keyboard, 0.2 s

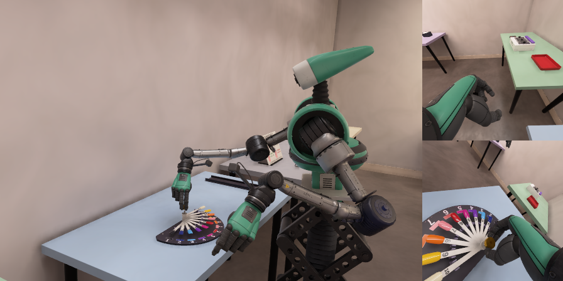R -87 583 1445, -1 100 0, -8 0 -100, 21, tips 14 27 124, 23 64 125, 6 62 125, -10 42 58, -22 41 52. L 36 457 867, -52 84 13, 22 -2 98, 21, tips 15 -22 124, 15 -72 125, 7 -44 74, -9 -40 66, -21 -39 60. Base. Camera 677, 1 20 98, 100 -4 0

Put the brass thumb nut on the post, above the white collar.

R> d1 f1 w1 x15
